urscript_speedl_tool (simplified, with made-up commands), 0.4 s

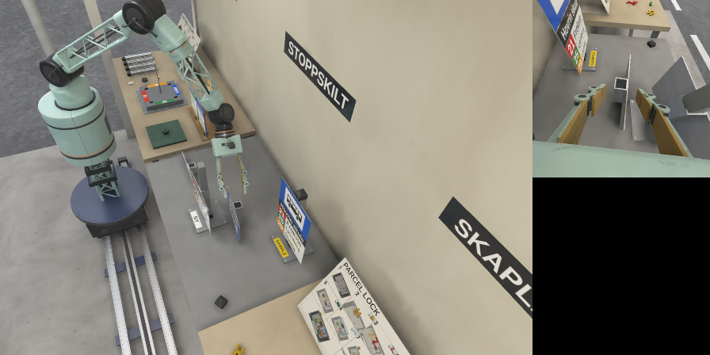R -88 1210 1010, 18 76 -62, -96 0 -29, 76. Base. Camera 1379, 3 74 67, 100 -4 0

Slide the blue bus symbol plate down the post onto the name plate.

speedl(in_tool([-0.001, 0.000, 0.020, 0.00, 0.00, 0.00]), a=5)
rq_move(145)
set_base([0.000, 0.000, 0.000])
